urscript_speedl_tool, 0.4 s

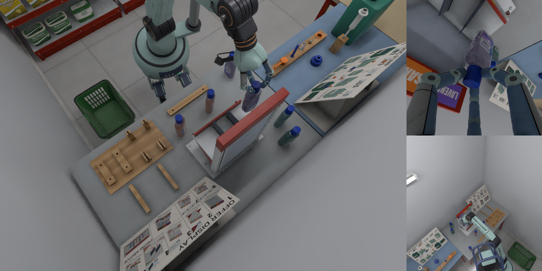R 176 632 407, 36 89 -28, 61 0 79, 26, tips 0 -24 146, 19 11 146, -16 9 145. Base. Camera 975, 1 94 35, 100 -1 0

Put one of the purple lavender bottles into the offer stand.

speedl(in_tool([0.002, -0.057, 0.014, -0.11, 0.01, -0.18]), a=5)
rq_move(234)
set_thumb([0.000, 0.000, 0.000])
set_index([0.000, 0.000, 0.000])
set_middle([0.000, 0.000, 0.000])
set_base([0.000, 0.000, 0.000])
